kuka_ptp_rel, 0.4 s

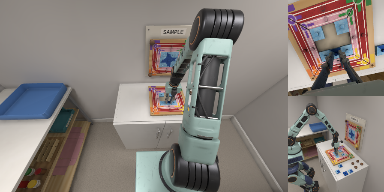R joints 10 40 1 109 -1 31 -8, 488 -73 844, -1 0 -100, 1 -100 0, 22. Torso joints 378. Base. Camera -3 133 1509, 63 -1 -77, -2 -100 0

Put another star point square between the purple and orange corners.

PTP_REL {A1 5.19, A2 -3.93, A3 0.25, A4 1.54, A5 -0.17, A6 2.45, A7 -4.83}
GRIP(27.6)
